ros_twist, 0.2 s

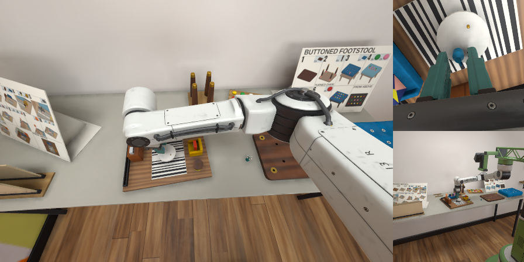R 748 314 88, 0 0 -100, -99 10 0, 25. Base. Head -3 57. Camera 512 191 559, 54 -3 -84, -5 -100 0

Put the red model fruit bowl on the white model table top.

twist: {linear: {x: 0.001, y: -0.001, z: 0.030}, angular: {x: 0.00, y: 0.00, z: 0.00}}
gripper: {position: 0.025}
cmd_vel: {linear: {x: 0.000, y: 0.000}, angular: {z: 0.00}}
head: {pan: 0.00, tilt: 0.00}
